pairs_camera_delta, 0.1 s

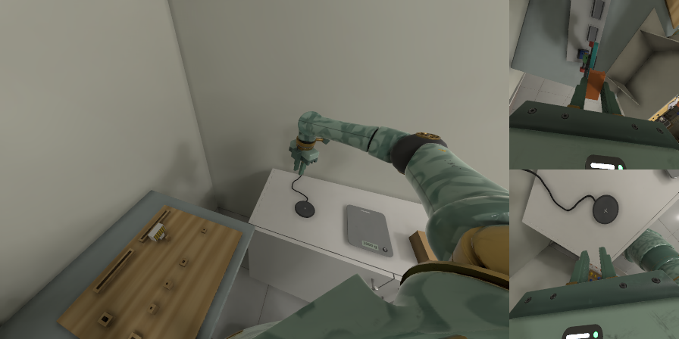R 185 2 712, -1 74 67, 49 59 -64, 20. L -702 491 92, 38 71 59, 92 -30 -24, 25. Base. Camera 1526, 0 -74 -67

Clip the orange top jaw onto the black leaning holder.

R: position x=+0 y=+0 z=+0 | L: position x=-1 y=+5 z=+5 grip=-25 | base forward=+0 left=+0 turn_left=+0.0
